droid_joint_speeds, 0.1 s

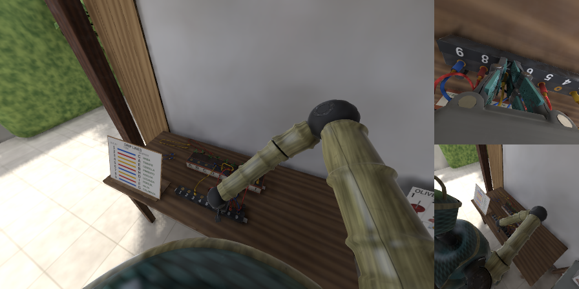R joints 103 -7 45 119 -118 -54 137, 476 153 59, 27 0 -96, 1 100 0, 12. Torso joints 803. Base. Head 23 42. Camera 128 32 859, 69 29 -67, 39 -92 0

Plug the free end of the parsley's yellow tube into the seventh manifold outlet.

[0.00, 0.00, 0.00, 0.00, 0.00, 0.00, 0.00, 0.79, 0.000, 0.000, 0.000, 0.00, 0.00, 0.00]
